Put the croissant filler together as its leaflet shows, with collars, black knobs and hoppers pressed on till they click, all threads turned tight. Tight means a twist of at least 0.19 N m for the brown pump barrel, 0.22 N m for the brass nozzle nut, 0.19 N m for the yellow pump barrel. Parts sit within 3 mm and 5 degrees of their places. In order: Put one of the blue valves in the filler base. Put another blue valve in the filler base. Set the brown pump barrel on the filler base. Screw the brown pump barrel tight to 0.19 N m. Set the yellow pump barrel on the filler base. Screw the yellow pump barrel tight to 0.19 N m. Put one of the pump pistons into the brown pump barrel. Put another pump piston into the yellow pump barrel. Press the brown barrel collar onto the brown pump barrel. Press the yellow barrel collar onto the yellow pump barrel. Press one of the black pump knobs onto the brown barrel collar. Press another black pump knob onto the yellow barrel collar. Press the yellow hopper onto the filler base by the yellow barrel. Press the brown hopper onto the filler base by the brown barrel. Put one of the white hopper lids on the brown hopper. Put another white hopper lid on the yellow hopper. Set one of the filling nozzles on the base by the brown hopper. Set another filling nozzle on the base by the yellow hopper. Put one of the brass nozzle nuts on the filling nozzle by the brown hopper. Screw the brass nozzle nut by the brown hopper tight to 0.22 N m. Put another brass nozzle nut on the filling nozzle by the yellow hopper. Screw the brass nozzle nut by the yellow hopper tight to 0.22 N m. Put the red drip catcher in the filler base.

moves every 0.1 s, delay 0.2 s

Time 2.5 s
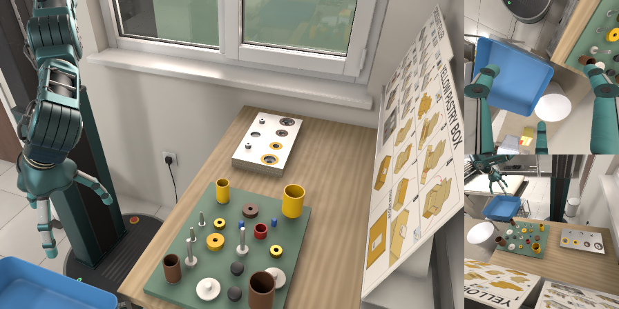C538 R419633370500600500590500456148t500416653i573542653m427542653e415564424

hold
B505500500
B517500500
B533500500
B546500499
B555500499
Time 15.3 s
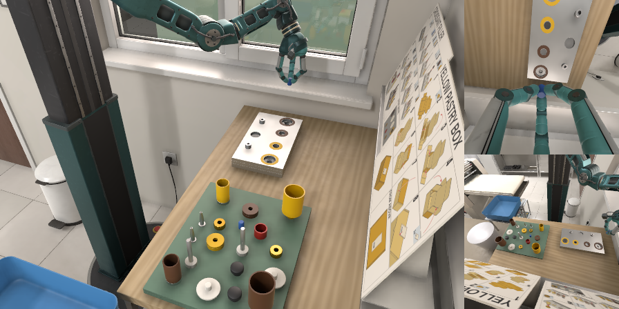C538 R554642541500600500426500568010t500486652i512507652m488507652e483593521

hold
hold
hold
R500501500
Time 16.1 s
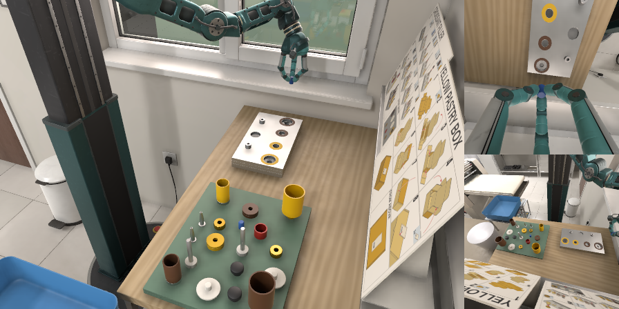C538 R555644545500600500426500568010t500486652i512507652m488507652e485589524

R500526500i486490491m514490491e500523500
R500529500i486490491m514490491e499524500
R500526500i486490491m514490491e500523500
R500522500i486490491m514490491e500522500
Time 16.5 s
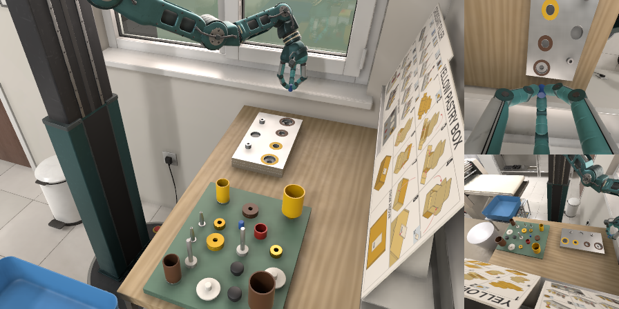C538 R555655545500600500426500568010t500486652i512507652m488507652e485600524

R500521500i486490491m514490491e500522500
R500521500i486490491m514490491e500522500
R500522500i486490491m514490491e500523500
R500522500i486490491m514490491e500524500
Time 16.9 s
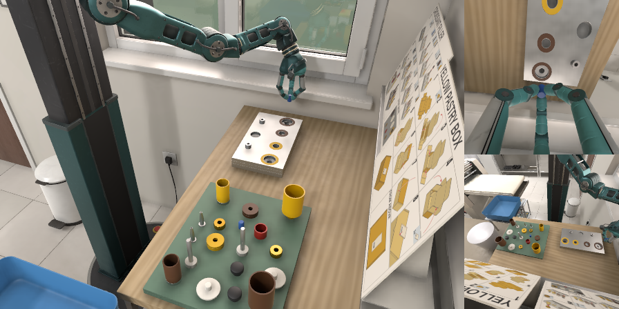C538 R555663545500600500426500568010t500486652i512507652m488507652e485607524

R500522500i486490491m514490491e499524500
R500523500t500513493i486490491m514490491e500524500
R500524500i486490491m514490491e500523500
R500523500i486490491m514490491e500523500
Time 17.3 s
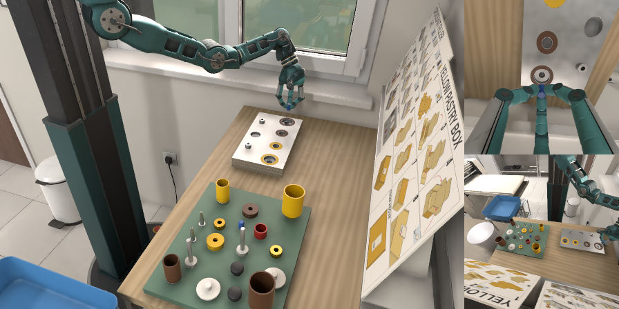C538 R555674545500600500426500568010t500486652i512507652m488507652e485619524

R500519500i486490491m514490491e500523500
R500513500i486490491m514490491e500520500
R500507500i486490491m514490491
Ri486490491m514490491
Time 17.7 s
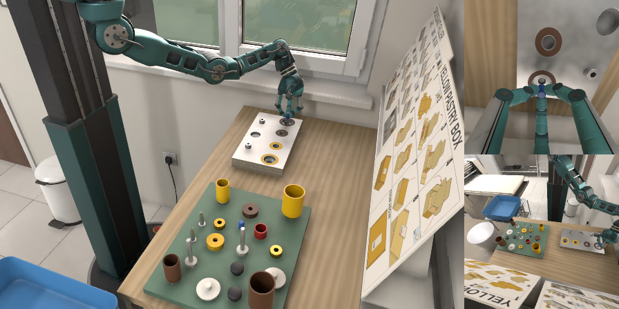C538 R555683545500600500427500568010t500486652i512507652m488507652e485628524

Ri486490491m514490491
R499501499i486490491m514490491
Ri486490491m514490491
Ri486490491m514490491
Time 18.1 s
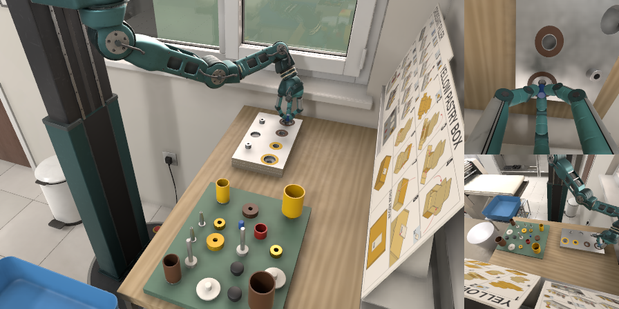C538 R555684545500600500426500568010t500486652i512507652m488507652e485629524

R500502500i486490491m514490491
R499504500500500499500i486490491m514490491
R498507499i486490491m514490491
R499508499i486490491m514490491
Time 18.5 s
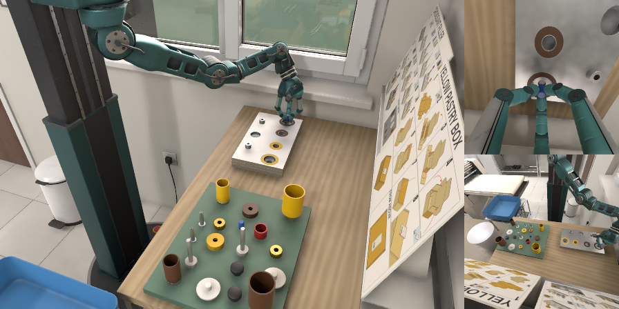C538 R555684545500600500426500568010t500486652i512507652m488507652e485629524

R500508500i486490491m514490491
R500506500i486490491m514490491
R500505500i486490491m514490491
R500504500i486490491m514490491
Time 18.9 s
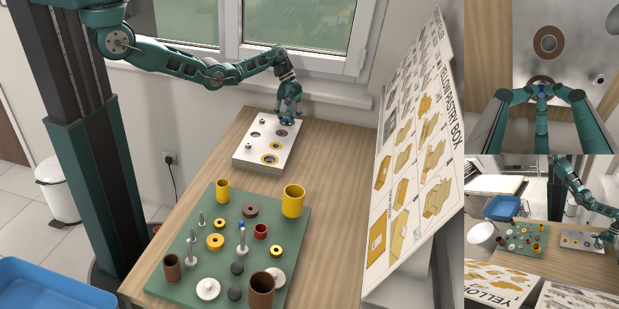C538 R555687545501600500426500568010t500486652i512507652m488507652e484630524

R500503500i486490491m514490491
Ri486490491m514490491
Ri486490491m514490491
Ri486490491m514490491
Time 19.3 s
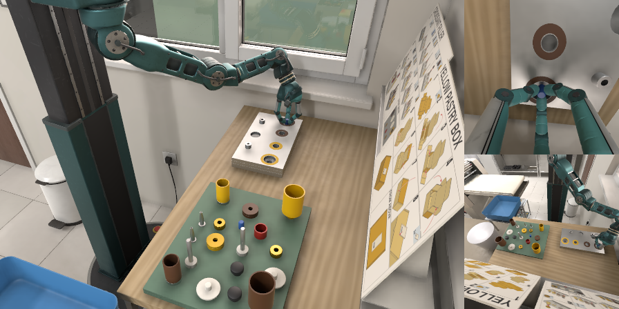C538 R555689545501600500426501568010t500486652i512507652m488507652e484630524

Ri486490491m514490491
Ri486490491m514490491
Rt500508496i491493495m509493495
Rt500502499i498498499m502498499
Rt500499500i501500500m499500500
R500498499t500499500i501501500m499501500
R500495500t500498500i502501500m499501500
R500490500
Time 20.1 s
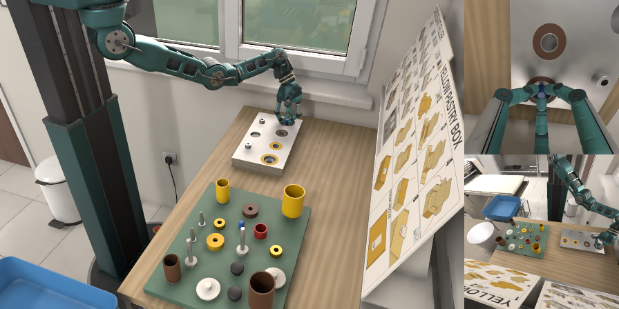C538 R555689545501600500426500568013t500485652i513507652m487507653e484630524

R500488501m499500499
R500492500500500501500
Ri501501500m498501500
Rt500499500
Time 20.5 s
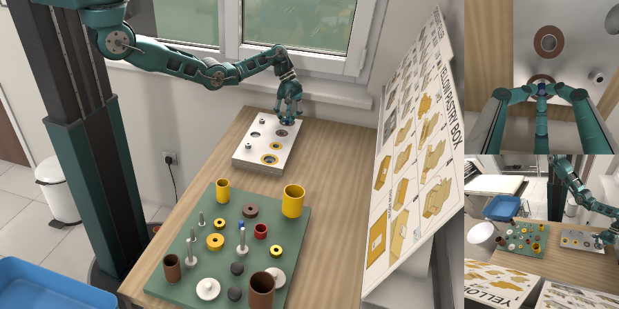C538 R555685545501600500427500568016t500483652i514508652m486508652e485630524

hold
Rt500503500i496498500m503498500
R500499501t500504500
Rt500504500i496497500m504498500
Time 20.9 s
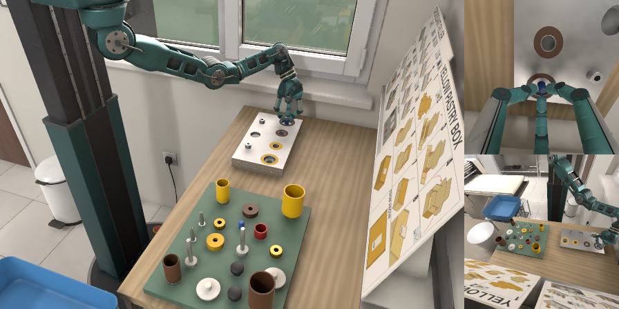C538 R555685545500600500426500568018t500483652i515509652m485509652e485629524

Rt500504500i495497500m504498500
Rt500504500i495497500m504498500
Rt500504500i495497500m504498500
R500501500t500504500i495497499m504498500
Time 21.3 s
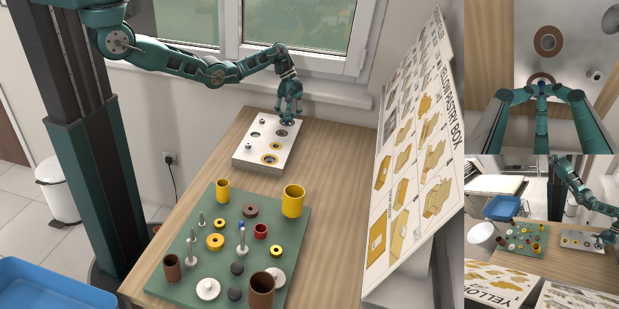C538 R555685545500600500426500568008t500488652i510506653m489506652e485629524

Rt500504500m504498500
R500501500t500505500m504497500
R500503499t500503499i495497498m504498498
R500506499t500504498i493496497m506497497
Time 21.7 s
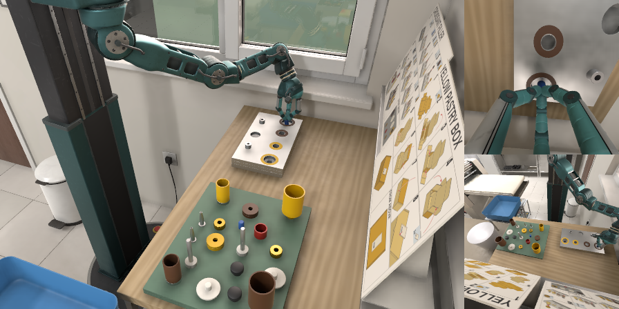C538 R555685545500600500426500568001t500491653i507504653m492505653e485629524

R500509499t500505497
R499513500500500500500t500505498i493496497
R498516500
R498518500
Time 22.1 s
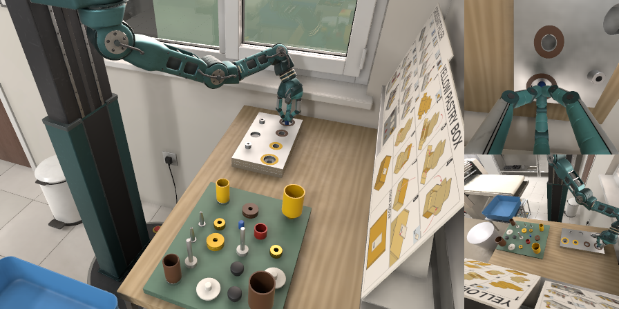C538 R555686545500600500426500568000t500492653i506503653m493504653e485629524

R498517500t500504498
R497518499
R497519499i495497498
Rt500504497
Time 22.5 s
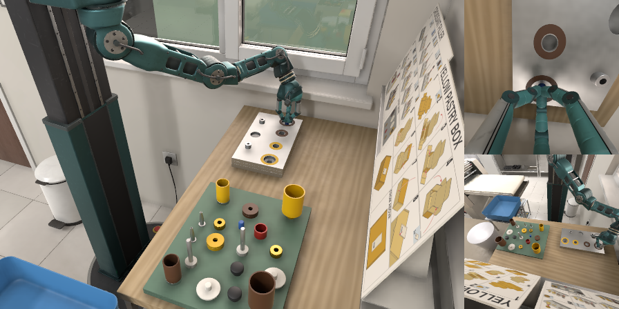C538 R555688545501600500426501568000t500492653i505503652m492505653e485629524

Ri496498498
R498518499t500503498
R498514500t500503498
R498509499t500504498i495497499m507496497
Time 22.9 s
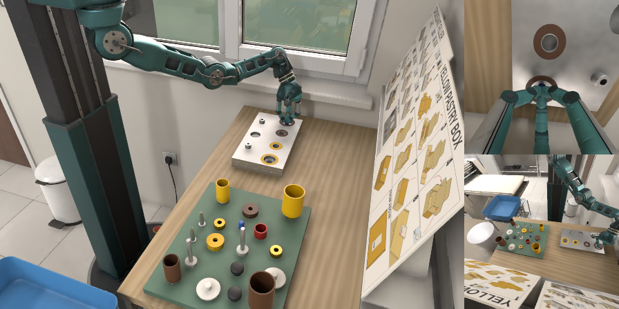C538 R555688545502600501426501568000t500491652i504503651m492505653e485630524

R499504500t500506497i493496497m509495495
R500501500t500507497i493496497
R499501500i492495497m510494495
R499501500t500508496i491495495m511494494
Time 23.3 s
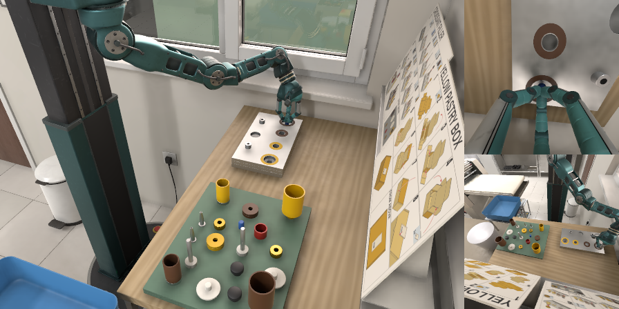C538 R555688545501600500426500568000t500491652i505503652m492504653e485629524

Rt500509496i489494494m512493493
Rt500510495i488493493m513493492
R499501500t500509495i489494493m512493492
R500499500t500502497i497498496m505497495
R500497500t500491499i508505499m494504498
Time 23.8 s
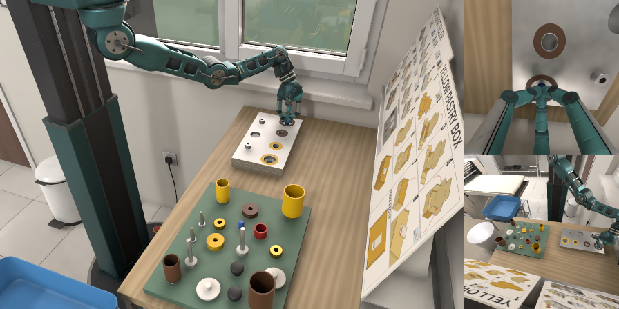C538 R555688545500600500426500568000t500492652i505503652m493504653e485629524

R500495500t500486500i514508500m488507499
R500495500t500487501i514508502m488507501
Ri509505502
Rm497502501
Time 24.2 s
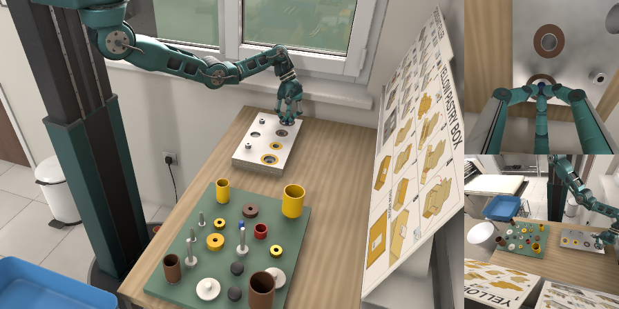C538 R555686545500600500426500568016t500482652i513507651m486508651e485629524

hold
Rt500501500
R499499496
R496494488500501500500
R491491476500502500500
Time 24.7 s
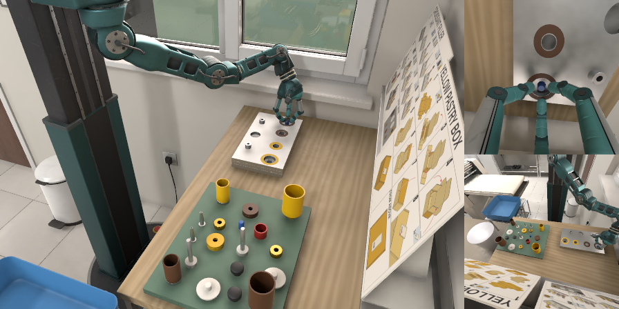C538 R555686545500600500426500568027t500478652i519511653m481511653e485630524

R486492462500503500500
R482495451500503500500
R481497446500503500500
R480498445500504500500
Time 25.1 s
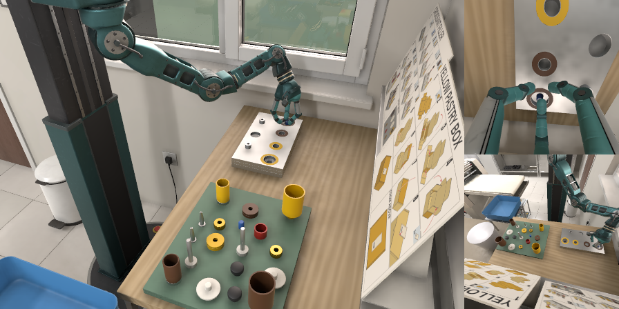C538 R551683534500600500429500570027t500478652i519511653m481511653e481638519

R480499446499504501500
R481500446499504501500
R481500446500504500500
R481500446500504500500
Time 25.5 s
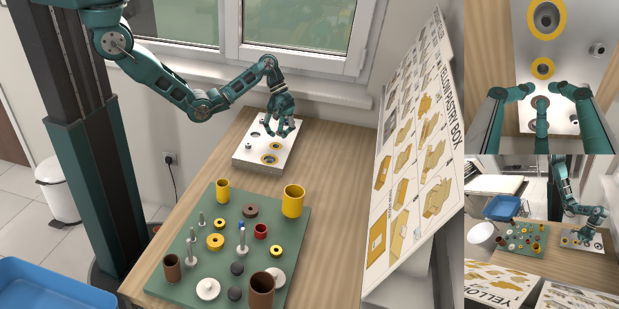C538 R541682508500600500433500574027t500478652i519511653m481511653e472652503

R481499446499503500500
R481499446499503501500
R481500446500504501500
R481500446500504500500
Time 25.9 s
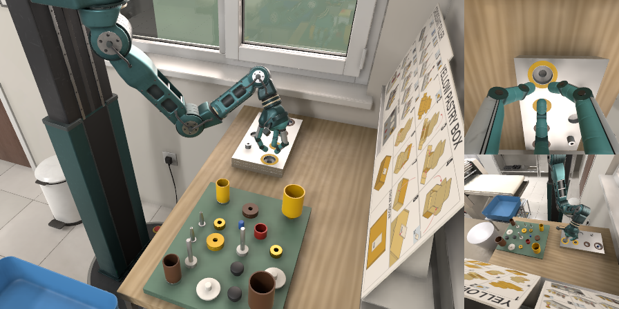C538 R534682488501600500436501577027t500478652i519511653m481511653e467657495

R480499446499504500500
R480499446499504500500
R481499446500504500500
R481500446500504500500
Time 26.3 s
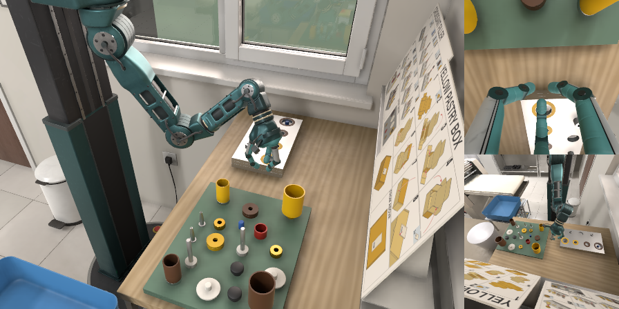C538 R525681463501600500441500581027t500478652i519511653m481511653e460662483

R481500446499504500500
R481500447499503501500
R481500446499503501500
R481501447500504500500
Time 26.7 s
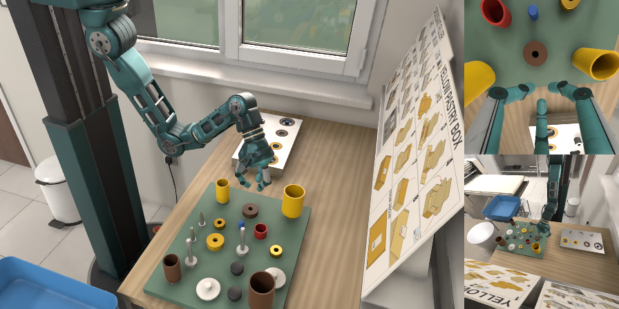C538 R517681443500600500445500584027t500478652i519511653m481511653e457662476

R482504449500504500500
R485507457499503500500
R490510473499502500500
R495511487
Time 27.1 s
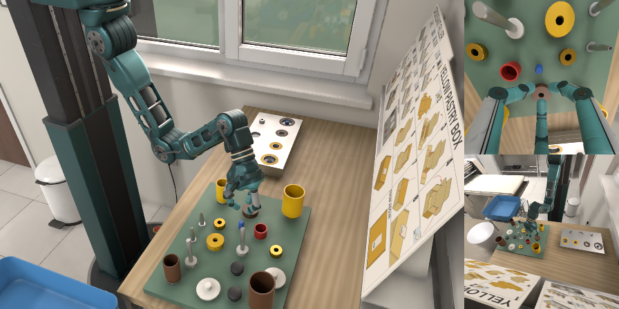C538 R509683422500600501450499586027t500478652i519511653m481511653e455662467

R498508496
hold
hold
hold
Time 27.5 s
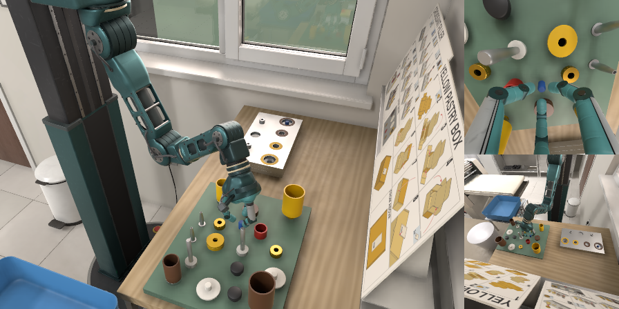C538 R507686416500600500451500587027t500478652i519511653m481511653e452662465

R501502501
R501506501
R501509501
R500510500
R500508500
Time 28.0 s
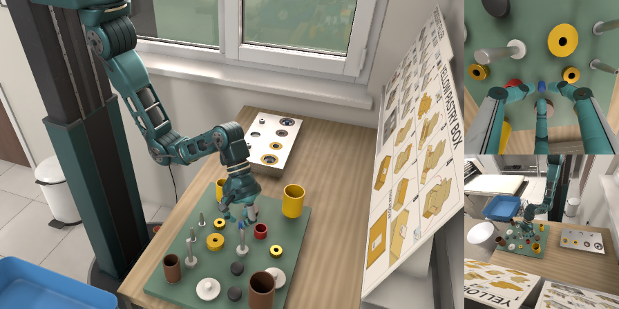C538 R507688417500600500451500587027t500478652i519511653m481511653e452662466

R500506500
hold
hold
R500500500
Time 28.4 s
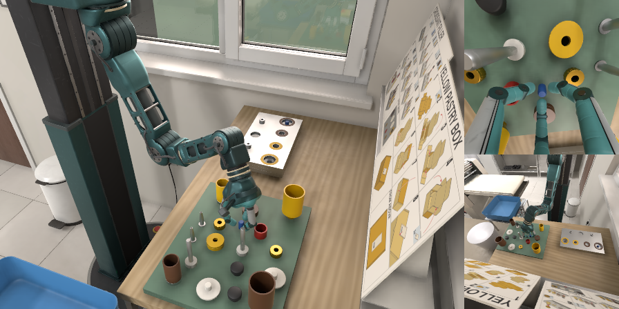C538 R508691417500600500451500587027t500478652i519511653m481511653e451663466

hold
Rt500502500i497498500m502499500
Rt500504500i495497500m504497500
Rt500504500
Rt500504500i495497500m505497500
Rt500504501i495497500m505497500
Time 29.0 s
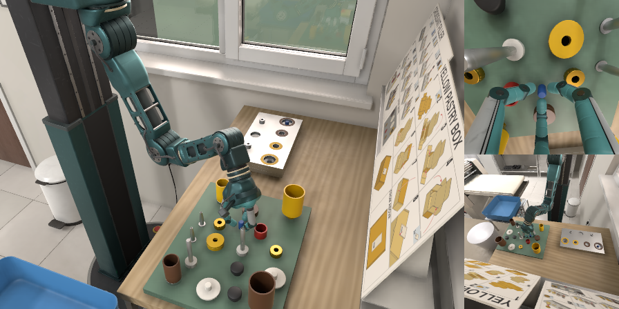C538 R508691417500600500451500587023t500480652i517510653m482510653e451663466

Rt500504501i495497500m505497500
Rt500505500m502499500
Rt500504497i493496496m506496496
R500499500t500509494i487493491m513493492
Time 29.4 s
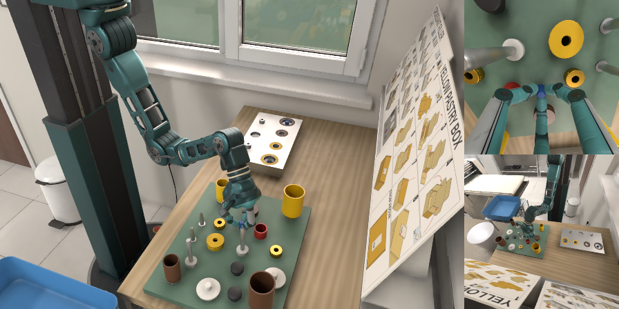C538 R508691417500600500451500587013t500485654i512507654m487508653e451663466

R500494501t500513493i482490488m518490489
R501487503t500513493m516491490
R504480513t500512494i484491490
R509477524
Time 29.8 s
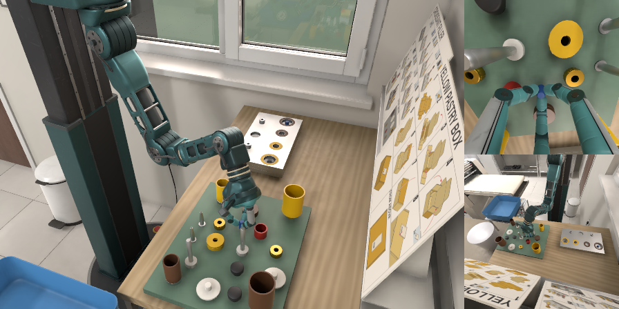C538 R508690417500600500451500587011t500486652i511506652m488507652e451663466

R513481537
R517487546
R518492551
R518495552500501500500
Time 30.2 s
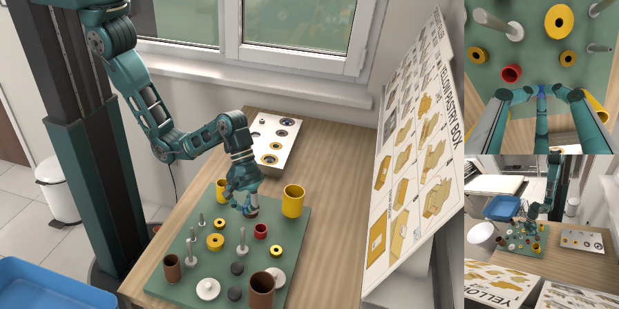C538 R512681428500600500451501587010t500486652i511506652m488507652e456662470

R518498552
R518499551
R518500551
R518500551
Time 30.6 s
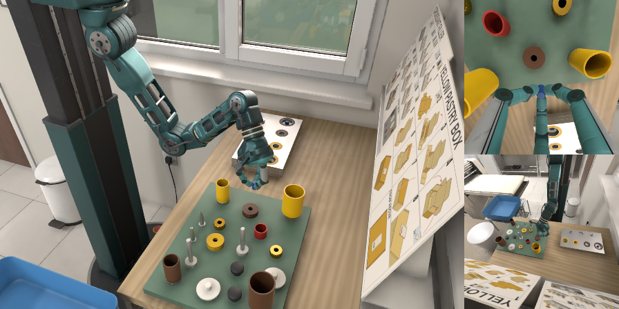C538 R520679450500600499451501587010t500486652i511506652m488507652e460661479

R518501552
R518502551
R517504548501501500500
R515506542
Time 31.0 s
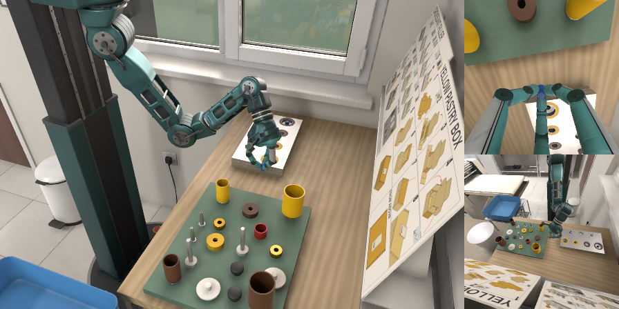C538 R527680471500600499451501587010t500486652i511506652m488507652e465659489

R510510528
R505511514
R502508504
R500503500
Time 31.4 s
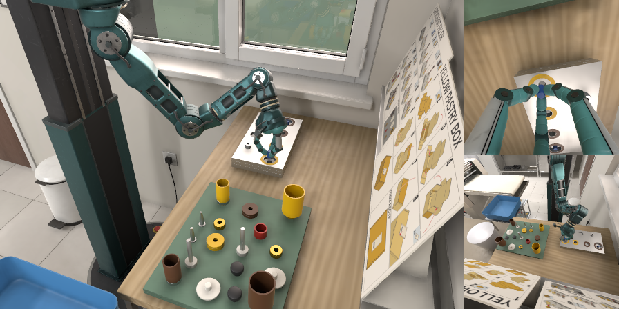C538 R533682486500600499452500588010t500486652i511506652m488507652e467657494

hold
hold
R499502500
R498505499
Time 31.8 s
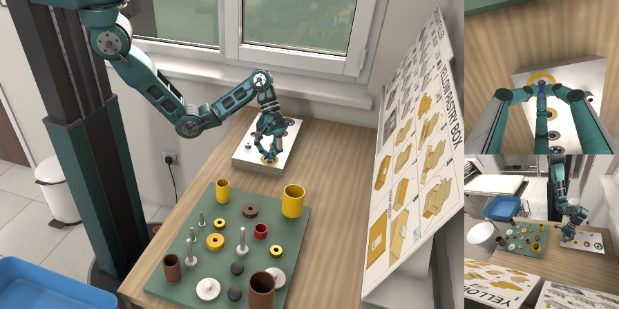C538 R533684487500600500452500588010t500486652i511506652m488507652e467658494

R499507499
R500508499
R500507500
R500506500
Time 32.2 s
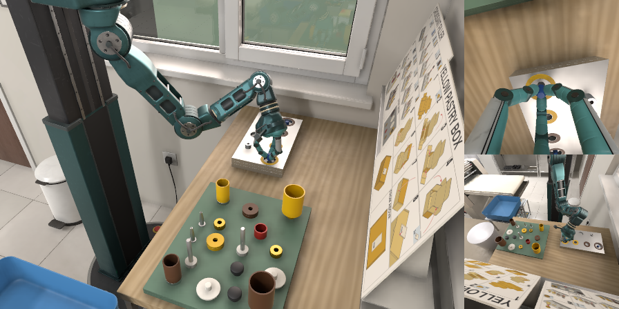C538 R533686487500600500452500588010t500486652i511506652m488507652e466658494

R500505500
R500504500
hold
hold
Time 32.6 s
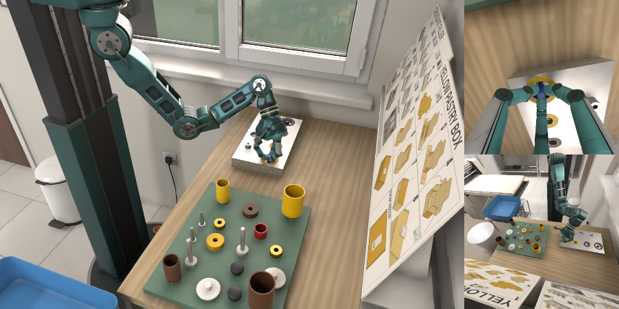C538 R533689487500600500452500588010t500486652i511506652m488507652e465659494

Rt500506497i492495496m508495496
R500501500500499500500t500501500i499500500m501500500
R499499500t500499500i501500500m499500500
R500495500500500500500t500498500i501501500m499501500
R501490500t500498499i502501499m499501499
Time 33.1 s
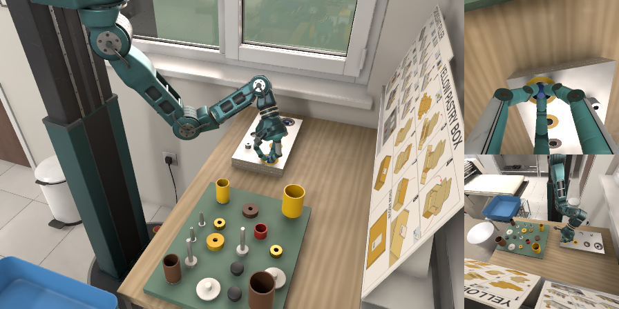C538 R533689487500600500451500587012t500485652i512507653m487507653e465659494

R502487500
R501491500
R500496500i502501500m499501500
Rt500500501
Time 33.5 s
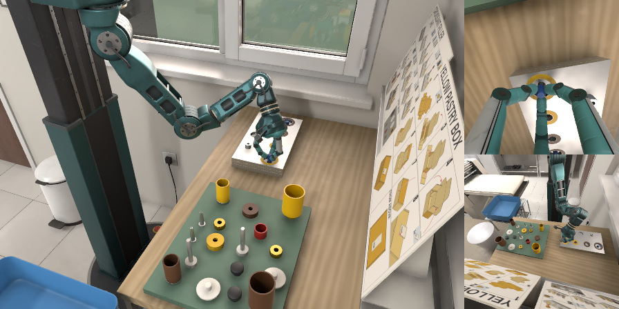C538 R533685487500600500452500588016t500483652i513508652m486508652e466658494

hold
hold
Rt500502500i498499500m502499500
Rt500505500i496498500m503498500
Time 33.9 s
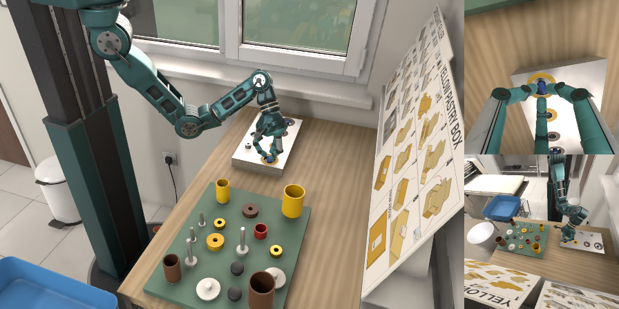C538 R533685487500600500452500588018t500483653i515509652m485509652e466658494

Rt500505500
Rt500505500i496498500m504498500
Rt500505500i496498500m504498500
Rt500505500i496498500m504498500
Rt500505500i496498500m504498500
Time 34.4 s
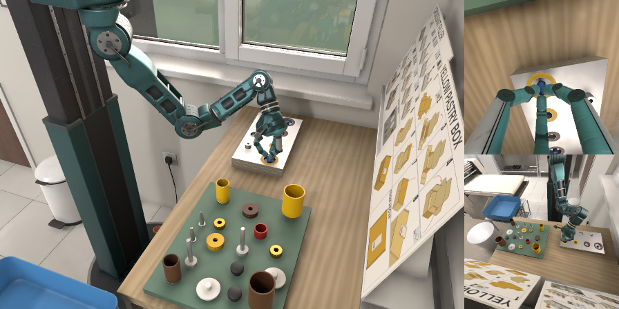C538 R533685487500600500452500588007t500489653i510506652m489506652e466658494

R500501499t500505500i496498500m504498500
R500503499i496497500m504498500
R500506500m505497500
R500508500t500506497i494496497m505497497
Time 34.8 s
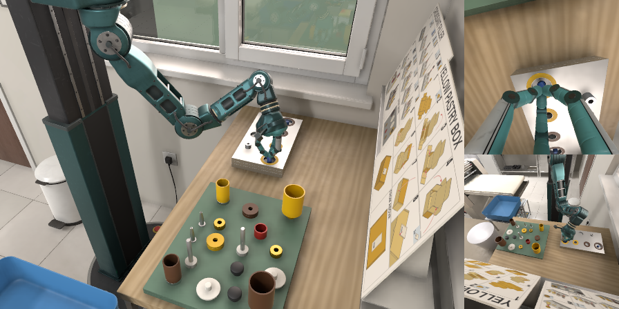C538 R533685487500600500452500588001t500493653i508505653m492505653e466658494

R499510500i493496496m506497497
R499511500t500506497i494496497
R498513501t500506497i493496496m505497498
R498515501
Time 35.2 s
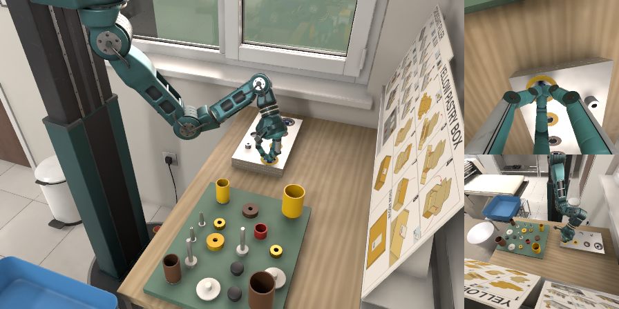C538 R533688486501600500452501588000t500493654i507504654m495503652e465659494

R499516502t500506497i493496496m502499499
R499515503i493496496
Rt500510495i489493493m505497498
Ri490494494m503498499
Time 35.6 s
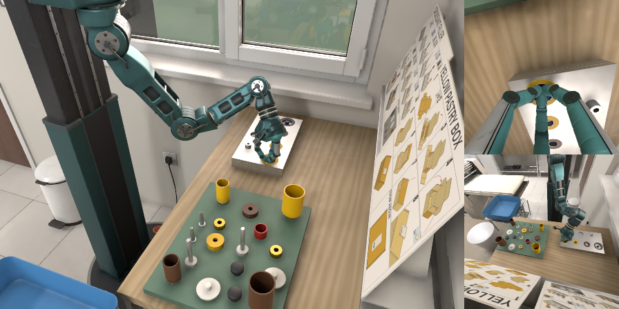C538 R532689486502600500452501588000t500492654i508505654m497502649e464659493

hold
R500510503m504498499
R501506504
R501501504
R502497504
R501497503i489494494
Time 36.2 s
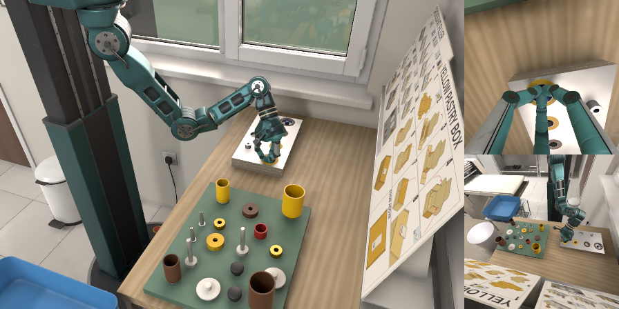C538 R532689486501600500452501588000t500492654i508504654m497502649e465659493

Rt500511495i488493493m507496497
Ri487493492m508495496
Rt500512494i487492492m510494495
Rt500513493i486492491m511494494
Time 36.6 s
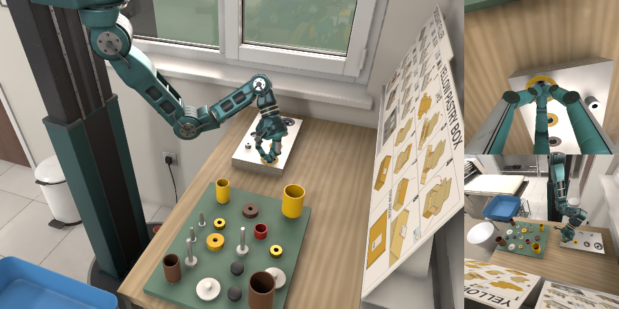C538 R533688487500600500452500588000t500492654i507504654m495503651e465659494

Rt500514493i485491490m512493493
R501501500t500515492i483490489m513493492
Ri482490488m514492491
Rt500516491m515491491
